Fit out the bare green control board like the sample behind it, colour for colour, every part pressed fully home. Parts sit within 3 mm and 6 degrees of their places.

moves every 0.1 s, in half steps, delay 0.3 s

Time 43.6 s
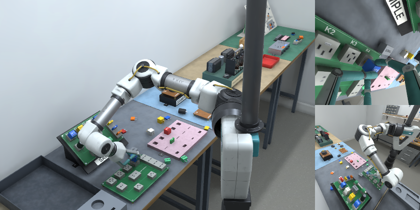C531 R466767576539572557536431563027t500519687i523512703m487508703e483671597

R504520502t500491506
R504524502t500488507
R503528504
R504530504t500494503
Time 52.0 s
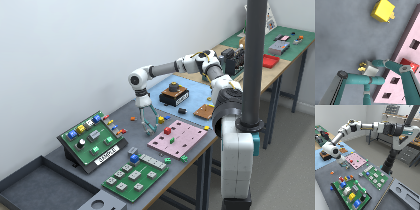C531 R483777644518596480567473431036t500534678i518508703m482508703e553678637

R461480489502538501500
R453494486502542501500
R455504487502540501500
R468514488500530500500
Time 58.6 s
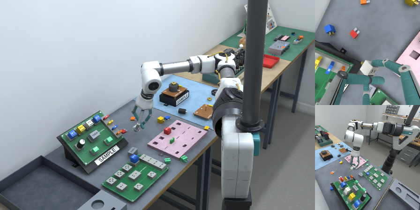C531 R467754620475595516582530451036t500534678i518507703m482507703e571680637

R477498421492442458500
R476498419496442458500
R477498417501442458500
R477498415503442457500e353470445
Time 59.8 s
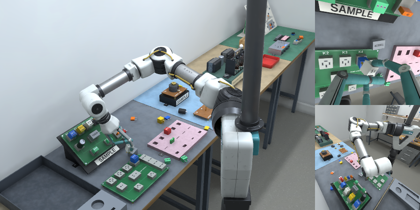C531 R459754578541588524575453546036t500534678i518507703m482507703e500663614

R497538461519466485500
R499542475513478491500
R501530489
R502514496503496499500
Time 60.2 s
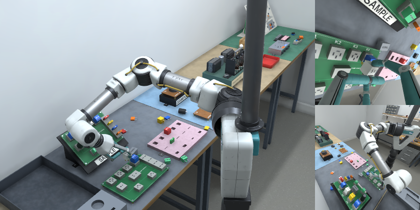C531 R457758568544575550549433556036t500534678i518507703m482507703e482666594

hold
hold
R502504496497498501500
R503512495
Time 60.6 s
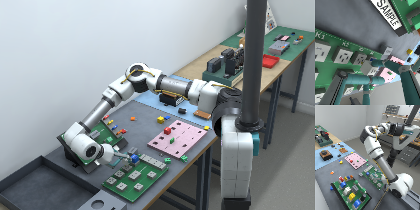C531 R456763567542571556543430557036t500534678i518507703m482507703e477670587

R504518496497498501500
R504520497
R504518497
R501514498
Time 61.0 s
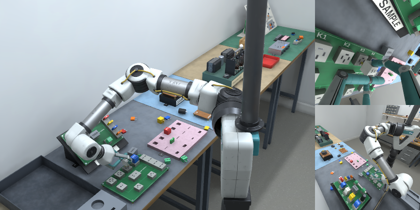C531 R456764566541572556542430558036t500534678i518507703m482507703e477670587

R502508496
hold
hold
hold
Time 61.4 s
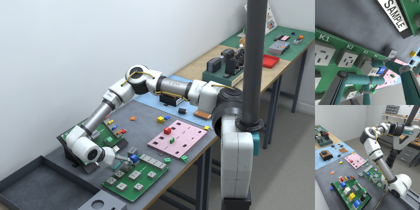C531 R457767566541572556542431558036t500534678i518509703m482508703e477672586

hold
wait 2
Rt500484510
hold
Rt500488507
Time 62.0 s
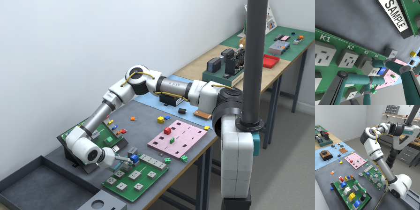C531 R457768566541572556542431558037t500534678i518509703m482509703e477673586

hold
Rt500498501
Rt500497502
hold
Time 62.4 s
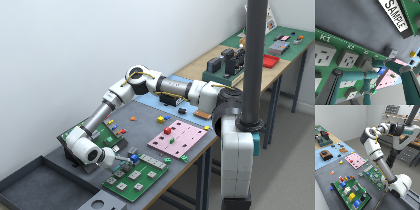C531 R457768566541572556542431558026t500519687i518509703m482509703e477673586

hold
Rt500498501
hold
Rt500497501
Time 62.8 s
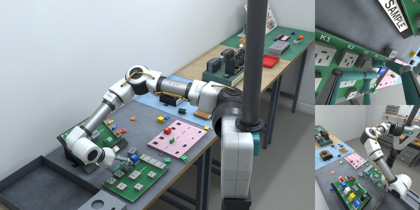C531 R457768566541572556542431558026t500518688i518509703m482508703e477673586

Rt500496502
Rt500495503
Rt500495503
R503504499
R503506499
R504510497
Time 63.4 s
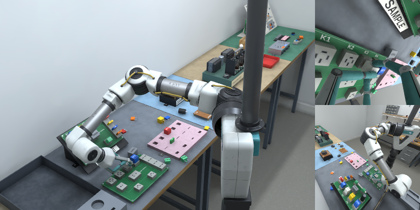C531 R456767566541572556542431558025t500517688i518509703m482508703e477673586

R503514499
R504520500t500500501
R504524500
R504526500t500497503i485494496m513495497
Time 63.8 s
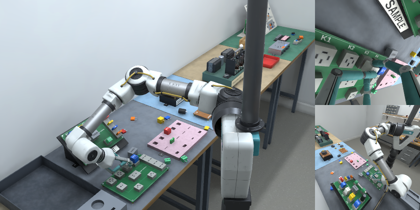C531 R456768566541572556542431558025t500517688i518509703m482508703e476673586

R504526500t500490506
R506528501t500483509
R505530503i485494496
R505528503
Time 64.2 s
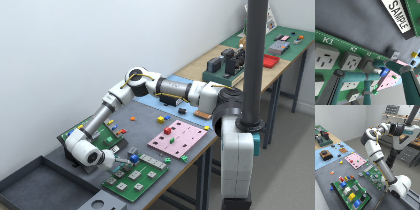C531 R456770566541572556542430558031t500524684i518510703m482509703e476674585

R505524503
R505510503
R505498503
R505486503
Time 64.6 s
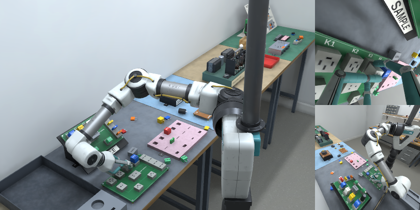C531 R456772565541571557542430558034t500529680i518510703m482509703e476676584

R504480500
R505482498
hold
R502494496t500496502
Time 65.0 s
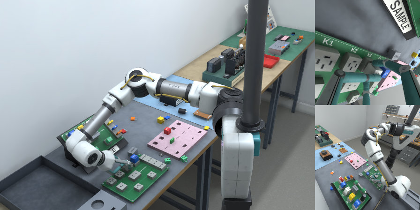C531 R456771566541572556542430558030t500525683i518507703m482506703e476675585

Rt500495502
Rt500494503
R502498496t500493504
R501504494t500492504
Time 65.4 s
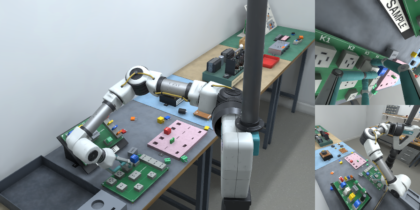C531 R457769566541572556542431559024t500519688i518504703m482503703e477673586

R501512494503500499500t500490505
R501520494
R502526496t500498502
R503532499t500494505i485497496m513498497
R503534499t500488508i484494495m513495496
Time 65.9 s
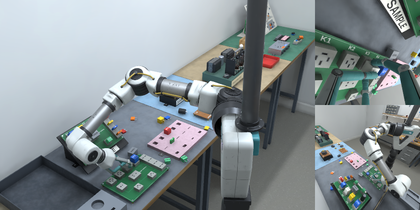C531 R457769566541572556542431558025t500519686i518505703m482505703e476674586

R504534500t500481510i485495496m512496497
R504534500t500482511
Rt500482511
R506526501t500482511i485494496
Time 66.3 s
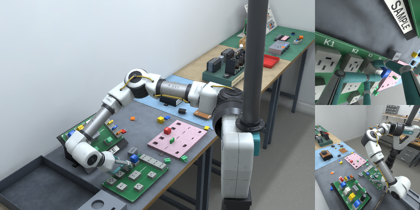C531 R456772566542571557542430557032t500527682i519510703m483509703e475676584

R508510502
R508494502
R506480501
R506470501
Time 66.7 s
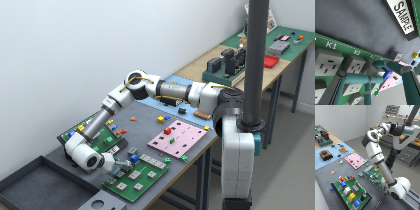C531 R456773565542571557542429557036t500531679i518511703m483511703e475677583

R505474498i485498496m512499497
R504482497t500484509i485501496m512501497
Rt500485508i485502497
Rt500487507
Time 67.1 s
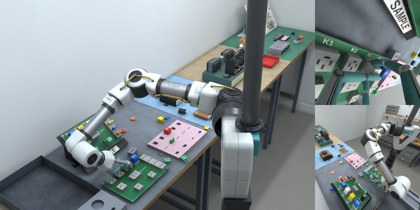C531 R456770566541571556542430558025t500519687i519505703m482504703e476674586

Rt500490505
Rt500505496i507504500m491505500
Rt500518489i511507500m489506500
Ri511506500m488506500
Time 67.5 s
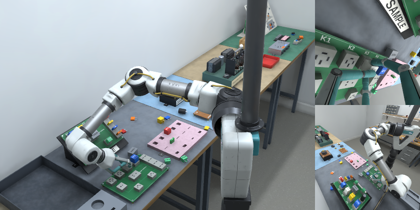C531 R457768566541572556542430558022t500514690i519505703m483504703e476674586

Ri505504499m495504499
Rt500502498i498502498m501503498
Ri496502497m504502497
Rm503502498
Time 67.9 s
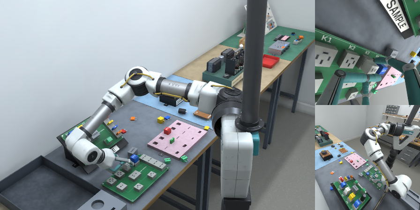C531 R457768566541572556542430558047t500530681i528511703m472510703e476674586

Ri499501499
hold
hold
hold
hold
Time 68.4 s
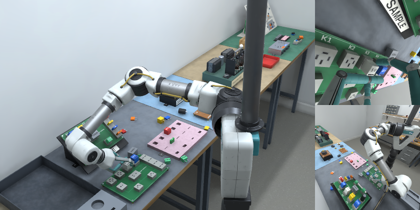C531 R457768566541571556542430558047t500532679i525514700m475514700e476674586

R503500499
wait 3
R508476511496492503500
R516454526493484505500
R528446556485472508500
R540456580481462511500e583440611
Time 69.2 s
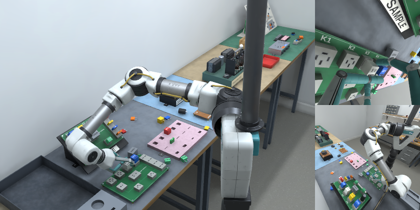C531 R457769566541572556542430558047t500532679i525514700m475514700e476674586

R548472602478456509500e609448628
R550480610478454509500e630460629
R551486613477456506500
R553490613478458505500
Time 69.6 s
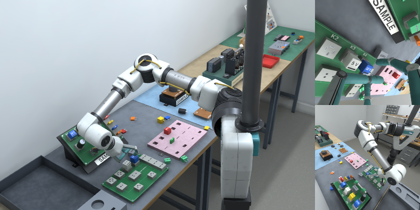C531 R461761577527579556534438571047t500532679i525514700m475514700e485665599

R550492614479460503500e685526614
R550494614479460501500e699546599
R550494619479460501500e710560580
R550496619480458499500
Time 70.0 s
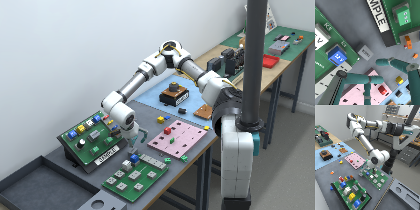C531 R469760597509587548514451586047t500532679i525514700m475514700e511660621

R549494621479460498500
R549496618479458496500
R548496620479458496500
R549498618480458495500
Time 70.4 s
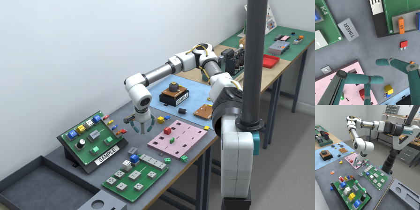C531 R478760620497594535489465593047t500532679i525514700m475514700e556673638

R548498620479458492500e593550484
R544500618480456490500e558536486
R542502617481456488500
R542508613481454488500
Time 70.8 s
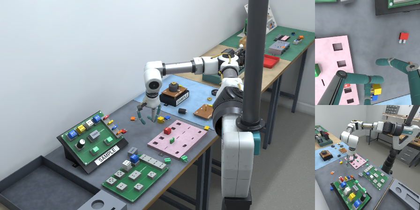C531 R485760638492597522468477592047t500532679i525514700m475514700e576682637

R540512600482458487500
R532518585486462488500
R520526559491470491500
R514532536495480493500
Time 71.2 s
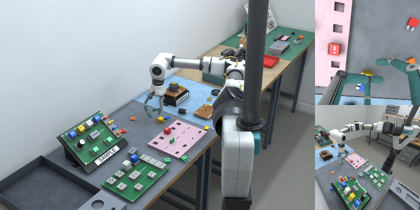C531 R493761658495600507443491582047t500532679i525514700m475514700e584686635

R508524515
hold
hold
hold
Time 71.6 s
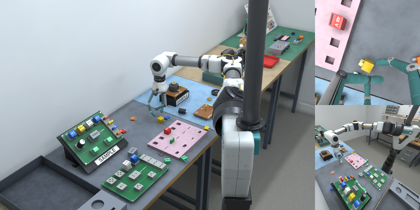C531 R497767668500600500430500571047t500532679i525514700m475514700e580684636

hold
hold
R500496496500498500500
hold
hold
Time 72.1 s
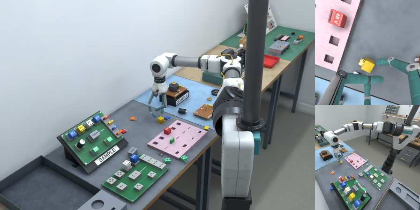C531 R497768669501600500430500571047t500532679i525514700m475514700e580684636

R502496496
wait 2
Rt500508491
Ri500501500
Rt500506493
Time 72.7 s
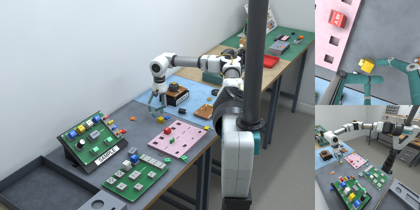C531 R496767669501600500429501570047t500532679i525514700m475514700e579683636

Rt500502498
hold
hold
hold
hold
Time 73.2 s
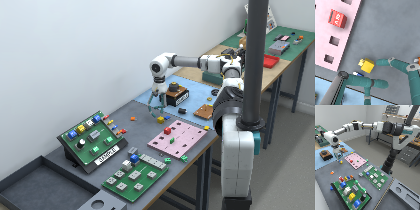C531 R496767669501600500429501570053t500541669i525514700m475514700e579684636

hold
R508510497500498500500e505514498
R515524496501494503500
R517536497
R510534498
R505530498
R502522496
R502512496
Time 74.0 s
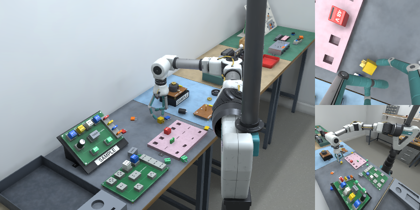C531 R498772669500600500427500568053t500541669i525514700m475514700e581686635

hold
hold
hold
Ri490494499m510495499
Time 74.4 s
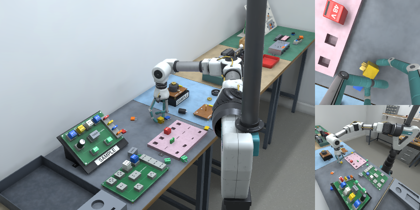C531 R498776669500600500427500568053t500541669i525514700m475514700e581686636

Ri490494501m510495501
Ri490495501m510495501
Ri490495501m509495501
Ri488495500m511494500
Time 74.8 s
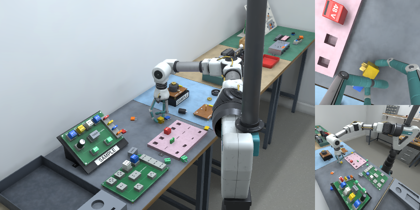C531 R498776669500600500427500568045t500541669i520511700m480512700e581686636

Ri487496498m513495498
hold
Ri488498497m513498497
hold
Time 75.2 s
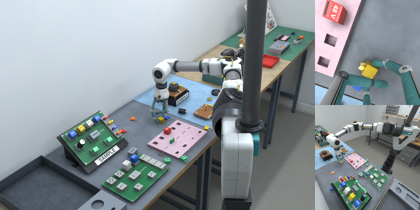C531 R498776669500600501427499568041t500541669i518508703m481508703e581686636

hold
R500480491500504500500
R492462480500512500500
R477452457500524500500
R464458433500536500500
R451472411500544500500
R443482398498548499500
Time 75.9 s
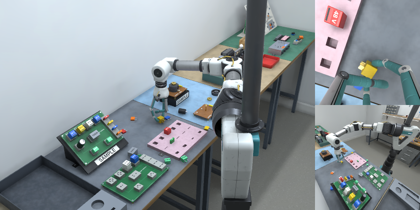C531 R497772667499600501430499572041t500541669i518508703m481508703e581686636

R440490392498548499500
R441494390498548499500
R441498390500548500500
R442498391499548502500
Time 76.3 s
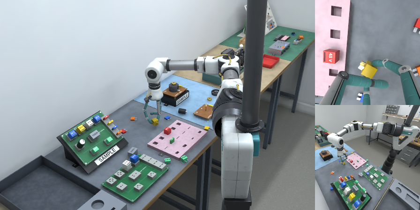C531 R488768652500600501451499587041t500541669i518508703m481508703e577684636

R442500393499548502500
R445504395497548501500
R451514406498546499500
R459524421498540499500e435486497
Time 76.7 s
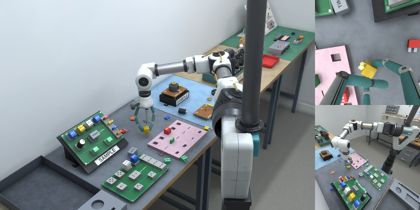C531 R477768633500600501479499598041t500541669i518508703m481508703e566680638

R473534446499530502500e451488496
R485536468499518502500e470494496
R495526487499510502500
R500512496
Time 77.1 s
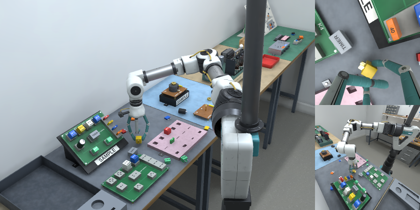C531 R468771617501600500505500600041t500541669i518508703m481508703e553677637

hold
hold
Ri510506500m490506500
Ri511507500m489506500
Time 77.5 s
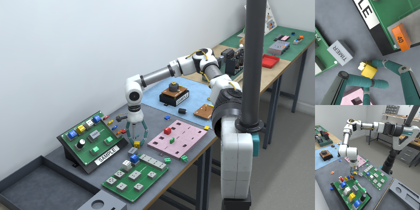C531 R467776615500600500512500599040t500541669i517507703m481508703e549676637

Ri512507500m488506500
Ri504503499m497503499
Ri498500498m503501498
Ri496499497m505500497
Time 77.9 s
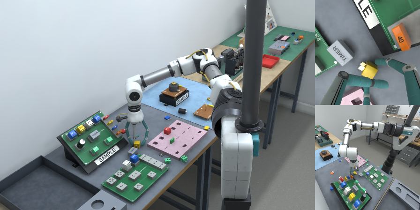C531 R467776615500600499512501599054t500541669i526513703m472513703e549676637

hold
hold
hold
Ri500501500
hold
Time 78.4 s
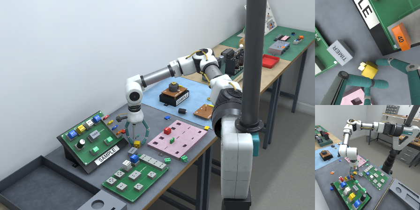C531 R467776615500600499512501599053t500541669i525514700m475514700e549676637

hold
R503498499
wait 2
R502494501486500502500
R504492506470500503500
R505492512451500505500
R506494514441500506500
R504496515437500506500
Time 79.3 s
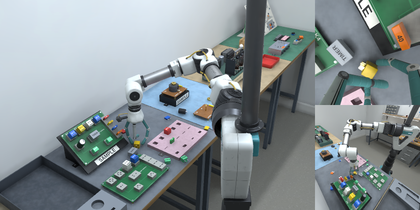C531 R467776615500600498511502599053t500541669i525514700m475514700e550676637

R501498516438500507500
R502500514443500507500
R501502512449500508500
R502502510456500507500
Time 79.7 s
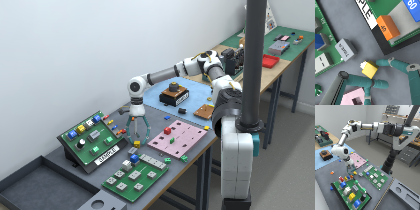C531 R467775615497594465511535593053t500541669i525514700m475514700e555679638

R501502507466502505500
R501500503480502504500
R501498498
hold
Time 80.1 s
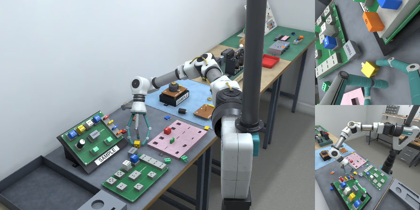C531 R467775616494577437509563577053t500541669i525514700m475514700e552683637

hold
R502496496500500500500
Ri490494500m510494500
Ri491495501m510494501
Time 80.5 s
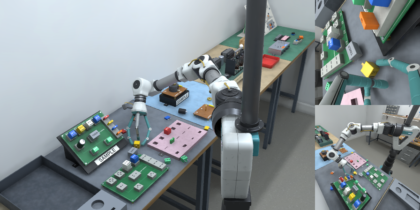C531 R467775616492571430508570571053t500541669i525514700m475514700e550684637

Ri490494501m510494501
Ri489495500m511495500
Ri487495499m514495498
Ri486496498m515496497
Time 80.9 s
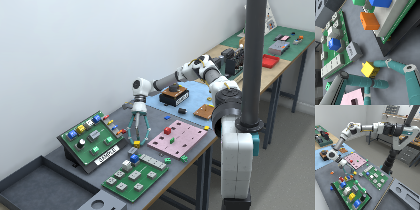C531 R467775616492571430508570571043t500541669i519511701m481510701e550684637

hold
Rm513498497
hold
hold
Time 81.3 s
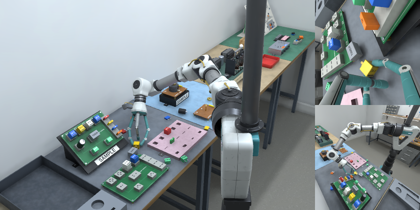C531 R467775616492571430508570571040t500541669i519508703m483507703e550684637

hold
hold
R504498496
hold
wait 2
